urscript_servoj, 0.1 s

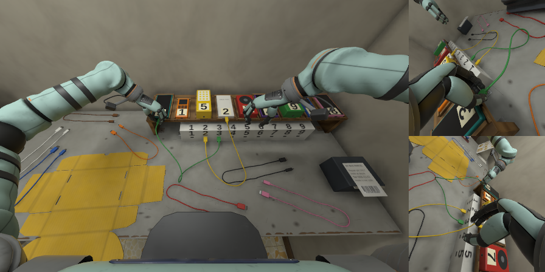R joints 89 84 -76 124 125 -56 0, 409 -161 218, 1 0 -100, 34 94 0, 27, tips 12 19 105, 20 59 106, 5 59 105. L joints 67 61 -57 88 139 -84 -38, 497 186 127, 0 0 -100, 11 99 0, 8, tips 12 -28 104, 20 -48 105, 5 -49 105. Torso joints 268. Base. Head 0 48. Camera 122 0 536, 59 0 -81, 0 -100 0
servoj([1.5612, 1.4647, -1.3216, 2.1645, 2.1832, -0.9693, -0.0030]) # right
rq_move(171) # right
set_thumb([0.012, 0.019, 0.105]) # right
set_index([0.020, 0.059, 0.106]) # right
set_middle([0.005, 0.059, 0.105]) # right
servoj([1.1733, 1.0654, -0.9948, 1.5419, 2.4260, -1.4638, -0.6618]) # left
rq_move(230) # left
set_thumb([0.012, -0.028, 0.104]) # left
set_index([0.020, -0.048, 0.105]) # left
set_middle([0.005, -0.049, 0.105]) # left
set_torso([0.268])
set_base([0.000, 0.000, 0.0000])
set_head([-0.0012, 0.8390])

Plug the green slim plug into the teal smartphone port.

servoj([1.5605, 1.4618, -1.3220, 2.1601, 2.1844, -0.9703, -0.0050]) # right
set_thumb([0.013, 0.020, 0.105]) # right
servoj([1.1736, 1.0616, -0.9946, 1.5280, 2.4287, -1.4695, -0.6693]) # left
rq_move(255) # left
set_thumb([0.013, -0.043, 0.098]) # left
set_index([0.018, -0.040, 0.102]) # left
set_middle([0.004, -0.041, 0.102]) # left
